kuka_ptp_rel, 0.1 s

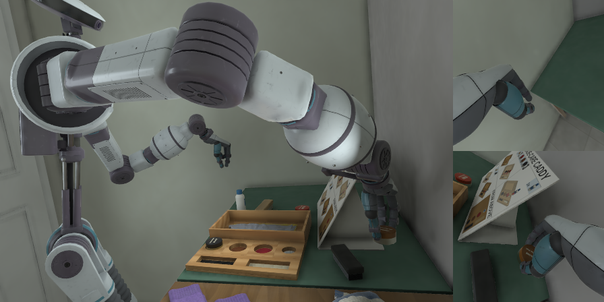R joints 95 66 -117 86 95 -22 -6, 706 -479 99, 1 -1 -100, 92 39 1, 46, tips 22 26 153, 30 91 154, 6 94 155. L joints 20 43 -7 118 24 -88 39, 609 393 180, 0 0 -100, -95 -31 0, 0, tips 22 -44 153, 25 -72 155, 8 -54 93. Torso joints 560. Base. Camera 72 -1059 475, 36 92 -15, 92 -38 -13

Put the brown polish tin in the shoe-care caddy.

R: PTP_REL {A1 0.19, A2 1.60, A3 -0.25, A4 4.09, A5 -10.54, A6 -0.59, A7 11.77}
R: GRIP(31.6)
L: PTP_REL {A1 -0.09, A2 0.03, A3 0.06, A4 0.07, A5 0.02, A6 0.02, A7 0.02}
